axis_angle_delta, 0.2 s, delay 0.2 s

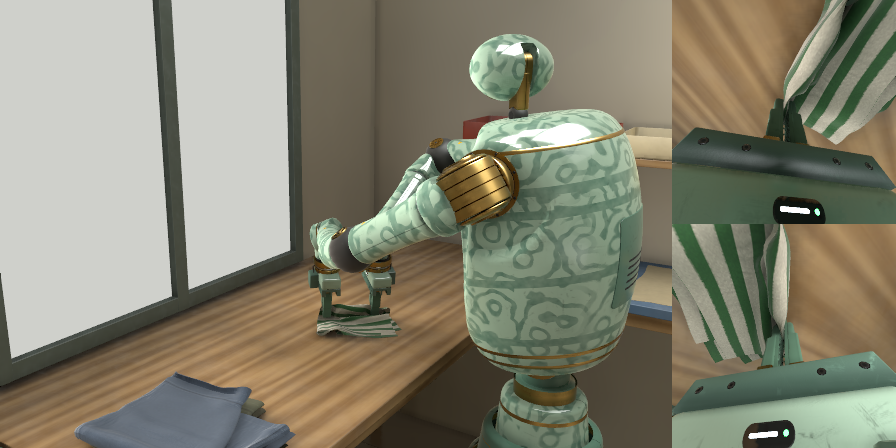R 467 -112 29, 12 -13 -98, 68 -71 18, 4. L 566 -43 29, 12 -13 -98, -68 71 -18, 4. Base. Camera -359 1367 685, 52 -82 -25, -85 -53 -1

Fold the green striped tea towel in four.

right position: 0.0 0.0 0.1; rotation: 0.60 -0.80 -0.01 0.5; gripper: 1.4
left position: 0.1 0.0 0.2; gripper: 1.4
base: 0.0 0.0 0.0
